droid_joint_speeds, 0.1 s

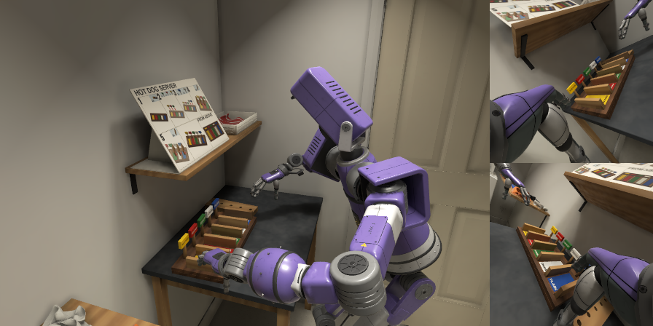R joints -37 37 58 133 89 -43 -29, 299 -400 143, 30 8 -95, 92 23 31, 96, tips 15 -12 123, 21 104 125, 4 106 125, -13 107 122. L joints 102 56 -94 100 114 -23 -41, 539 107 133, 16 -30 -94, -46 82 -35, 96, tips 15 12 123, 21 -106 124, 4 -106 126, -13 -106 121. Torso joints 425. Base. Camera 523 907 792, -9 -94 -34, -99 11 -2

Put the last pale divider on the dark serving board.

[0.00, 0.00, 0.00, 0.00, 0.00, 0.00, 0.00, 0.00, 0.000, 0.000, 0.000, 0.000, 0.000, 0.000, 0.000, 0.000, 0.000, 0.000, 0.000, 0.000, 0.03, 0.05, -0.02, 0.07, -0.04, 0.00, 0.06, 0.00, 0.000, 0.000, 0.000, 0.000, 0.000, 0.000, 0.000, 0.000, 0.000, 0.000, 0.000, 0.000, 0.000, 0.000, 0.000, 0.00]
